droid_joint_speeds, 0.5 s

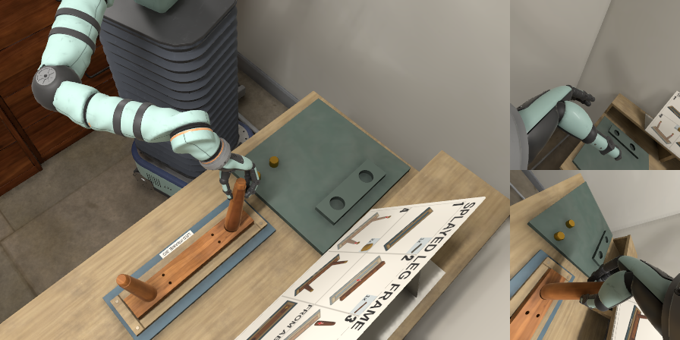R joints 28 74 -20 90 101 -70 -33, 513 -454 160, 23 -34 -91, 57 81 -16, 21, tips 14 21 105, 19 54 106, 3 53 105. L joints 117 57 -104 137 51 -80 -140, 458 23 353, 48 -79 -39, -80 -57 18, 81, tips 13 10 103, 18 -89 104, 3 -89 105. Torso joints 303. Camera 769 -854 1012, -25 46 -85, 86 51 2

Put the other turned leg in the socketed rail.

[-0.03, -0.03, 0.00, -0.03, -0.03, 0.04, -0.05, 0.93, 0.000, 0.000, 0.000, 0.000, 0.000, 0.000, 0.000, 0.000, 0.000, 0.00, 0.00, 0.00, 0.00, 0.00, 0.00, 0.00, 0.00, 0.000, 0.000, 0.000, 0.000, 0.000, 0.000, 0.000, 0.000, 0.000, 0.000]
